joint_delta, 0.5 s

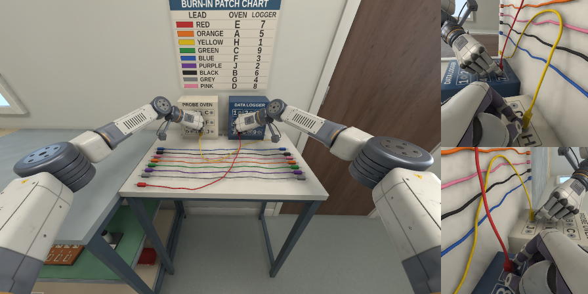R joints 93 26 -91 56 124 -44 -98, 776 -95 55, 70 11 -71, -16 99 0, 0, tips 19 42 122, 15 61 126, 7 45 63, -10 43 56, -21 42 51. L joints 90 27 -82 54 118 -49 -100, 777 102 65, 70 -14 -70, 19 98 -1, 0, tips 20 -51 119, 16 -55 124, 7 -45 62, -10 -43 56, -22 -41 51. Torso joints 519. Base. Head 0 34. Camera 133 0 400, 83 0 -56, 0 -100 0

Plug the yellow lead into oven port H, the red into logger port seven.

R495492503478501497490500t498526487i509460477m500500500r500500501l500500500 L494492499482499498493500t495508504i500501500m500501512r500503510l501502507 B500500500 E499500
